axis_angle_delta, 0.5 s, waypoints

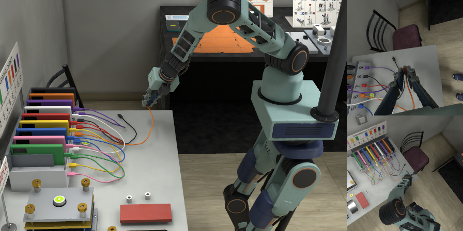R 473 -184 113, 34 -41 -85, -93 -25 -26, 12. Base. Camera 516 1396 1041, -8 -84 -53, -100 7 4

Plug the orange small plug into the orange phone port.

position: 8.3 0.6 2.7; rotation: 0.35 -0.63 0.69 33.8; gripper: 0.7
base: 0.0 0.0 0.0
